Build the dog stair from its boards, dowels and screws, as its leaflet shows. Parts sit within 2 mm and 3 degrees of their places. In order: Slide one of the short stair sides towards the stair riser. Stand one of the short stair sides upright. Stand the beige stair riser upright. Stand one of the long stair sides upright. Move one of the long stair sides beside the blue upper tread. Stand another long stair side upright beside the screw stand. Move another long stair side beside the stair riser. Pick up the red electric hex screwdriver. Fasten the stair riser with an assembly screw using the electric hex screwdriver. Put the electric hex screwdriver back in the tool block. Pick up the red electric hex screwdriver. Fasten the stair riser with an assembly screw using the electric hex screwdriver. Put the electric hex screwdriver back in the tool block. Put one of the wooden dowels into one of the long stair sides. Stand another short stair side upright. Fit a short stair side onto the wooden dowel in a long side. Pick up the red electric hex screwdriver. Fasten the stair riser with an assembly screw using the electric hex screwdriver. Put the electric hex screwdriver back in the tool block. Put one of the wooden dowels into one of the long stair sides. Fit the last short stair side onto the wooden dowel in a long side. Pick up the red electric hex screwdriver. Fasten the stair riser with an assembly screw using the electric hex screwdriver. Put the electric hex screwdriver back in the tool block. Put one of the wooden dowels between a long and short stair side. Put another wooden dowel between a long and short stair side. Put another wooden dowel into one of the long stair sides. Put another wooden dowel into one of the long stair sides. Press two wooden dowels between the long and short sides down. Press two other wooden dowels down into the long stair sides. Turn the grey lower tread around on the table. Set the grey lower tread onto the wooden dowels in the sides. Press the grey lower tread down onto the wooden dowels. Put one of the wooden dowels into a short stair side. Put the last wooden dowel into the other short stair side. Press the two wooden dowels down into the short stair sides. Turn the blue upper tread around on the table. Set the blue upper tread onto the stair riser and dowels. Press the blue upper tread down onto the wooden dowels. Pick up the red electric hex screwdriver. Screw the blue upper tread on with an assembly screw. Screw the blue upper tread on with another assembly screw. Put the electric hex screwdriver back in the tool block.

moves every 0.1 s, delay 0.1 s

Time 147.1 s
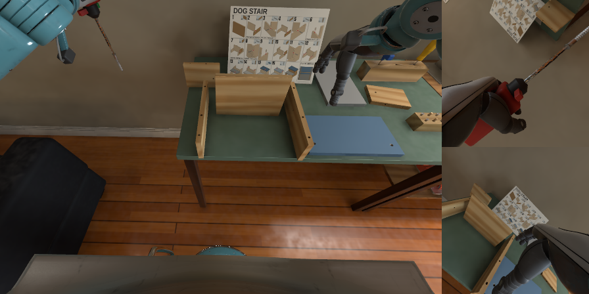C556 R566565340500600500501500600096t515488623i521606624m504606625e621550280 L426528376431504572428504431000t510476625i520461607m506468588e390550282

R489508517t500515501i500484501m500488500 L510516506499500497500
R483512526t500513500i500487500m500488500 L514524510499500496500
R480515532t499512500i500489500m500488500 L517528512500500495500
R478516534500501500500t499505500i500494500m500489500 L518530512500499494500
R477516534t500505500m500499500 L518532512500499494500
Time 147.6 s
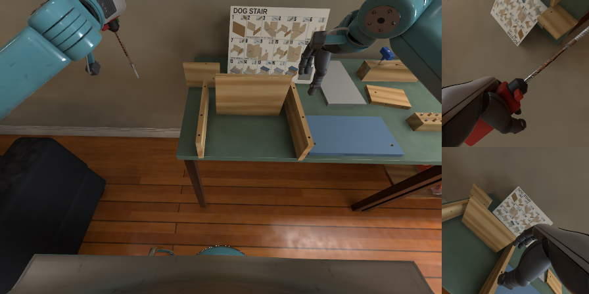C556 R559571352501600499501501600065t515508624i521586625m504590625e614552287 L432539380431509572428508431000t510476625i520461607m506468588e394555285

R477517535t501516499i500491500m500497500 L519532512499500494500
R477517535t500501500i500499500m500497500 L519532512499500494500
R477516535 L519532512499500494500
R478516535501501500500 L519533511500500494500
R478516535t500497500 L518533510500500494500e517514504
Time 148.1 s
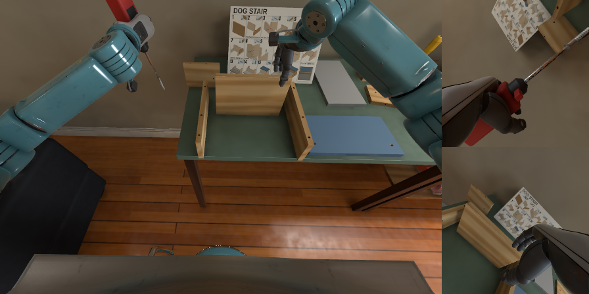C556 R547579370501600499502501600056t515512624i521582625m504584625e598554297 L441557387432516571430515430000t510476625i520461607m506468588e404565289

R477516534 L517532508499500494500
R478515533 L515530506499500494500
R480514530502501501500 L513529503499500494500
R484512525 L510525501500500495500
R487509521 L508520500500501496500
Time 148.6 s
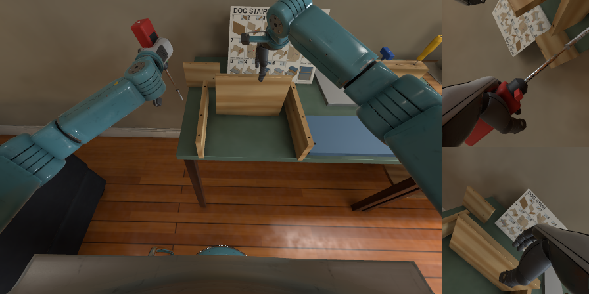C556 R536587386500600499504501600058t515510624i521583625m504584625e579553304 L449573390433523571433522429000t510476625i520461607m506468588e413573289

R492505513501500500500 L505511500499501497500
L502504499499500498500
R500500501
hold
hold
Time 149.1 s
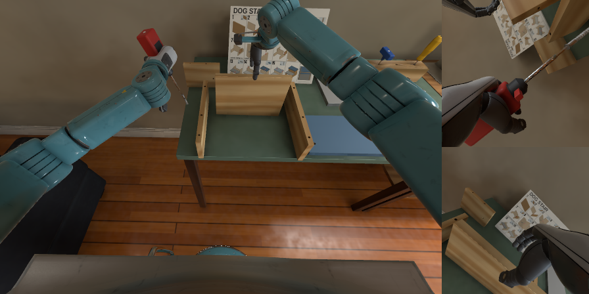C556 R533589391500600500504500600058t515510624i521583625m504584625e571551305 L451578390434525571433524430000t510476625i520461607m506468588e415576288

R500513500
R500526499 L500499500
R500536499
R500536500e498513497
R500536500
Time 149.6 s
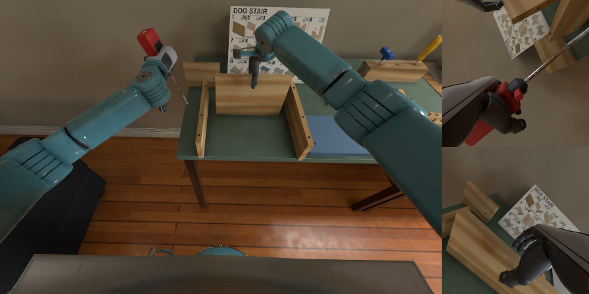C556 R533600391500600500504500600058t515510624i521583625m504584625e571555304 L451578390434525571433524430000t510476625i520461607m506468588e415576288

R501533500
R500527499
R499520500
R500513500
R500508500
